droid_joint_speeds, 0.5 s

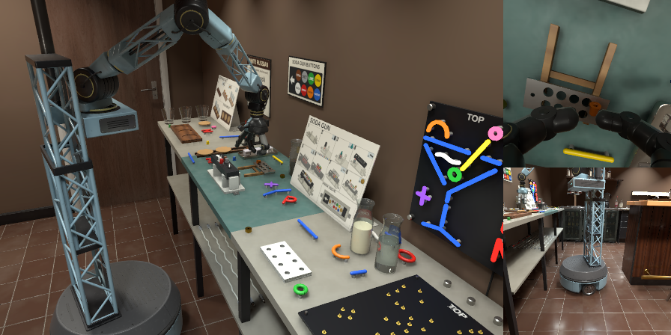R joints 53 55 40 104 -52 42 -73, 661 -271 977, 0 0 -100, 2 100 0, 18, tips 0 -22 158, 30 123 158, 0 20 160, -30 123 158. Torso joints 680. Base. Camera -292 -1566 1554, 54 76 -37, 81 -58 0

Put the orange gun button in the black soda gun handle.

[-0.06, 0.04, -0.01, -0.06, 0.00, 0.02, 0.02, 0.85, 0.000, 0.000, 0.000, 0.000, 0.000, 0.000, 0.000, 0.000, 0.000, 0.000, 0.000, 0.000, 0.000, 0.000, 0.000, 0.000]
